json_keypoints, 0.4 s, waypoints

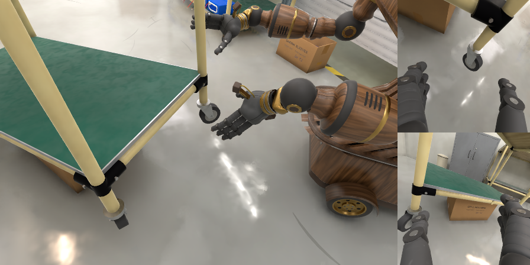R 614 -89 380, 57 81 -13, 79 -49 38, 126, tips 0 -75 145, 23 74 147, 0 74 147, -23 74 147. L 441 173 279, 63 -33 -70, -12 -94 33, 126, tips 0 76 145, 23 -74 146, 0 -74 147, -23 -74 147. Camera 378 721 743, 19 -67 -72, -94 -33 6
{"right": {"points": [545.6, -186.6, 395.9, 556.2, -53.5, 352.4, 671.2, -124.8, 407.4], "thumb": [0.0, -75.3, 145.1], "index": [23.0, 73.6, 146.7], "middle": [0.0, 73.6, 146.7], "ring": [-23.0, 73.6, 146.7]}, "left": {"points": [365.0, 212.3, 363.3, 431.8, 104.3, 303.1, 449.3, 241.0, 254.6], "thumb": [0.0, 75.6, 144.9], "index": [23.0, -74.1, 146.3], "middle": [0.0, -74.1, 146.5], "ring": [-23.0, -74.1, 146.5]}}

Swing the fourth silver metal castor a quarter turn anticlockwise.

{"right": {"points": [545.6, -186.7, 396.1, 556.2, -53.6, 352.5, 671.2, -124.9, 407.6]}, "left": {"points": [389.8, 208.0, 287.4, 466.0, 102.7, 234.0, 465.0, 234.9, 171.7], "thumb": [0.0, 75.8, 144.9], "index": [23.0, -74.1, 147.0]}}
